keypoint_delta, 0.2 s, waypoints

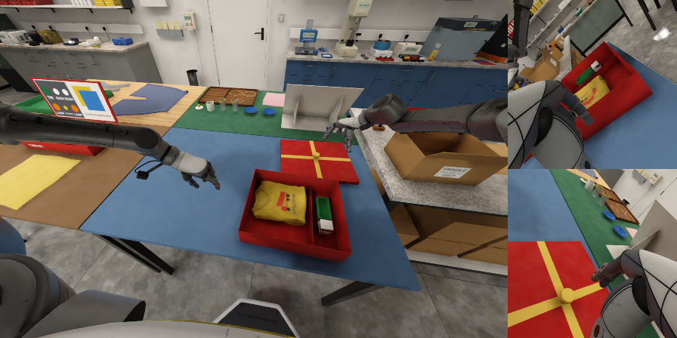R 376 473 619, 0 100 -1, -53 1 85, 104, tips 9 -10 133, 26 112 135, 7 113 135, -11 44 71. L -170 481 376, 16 98 8, -98 15 13, 44, tips 12 -9 134, 17 -92 135, 7 -47 80, -11 -44 71. Base. Head 9 46. Camera 626, 0 72 69, 100 0 0

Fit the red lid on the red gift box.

R481517515503501504496499499t500501500i500500500m500500500r500500500 L500500500496500500505499499t500500501m500500500r500501500 B500500500 E500500
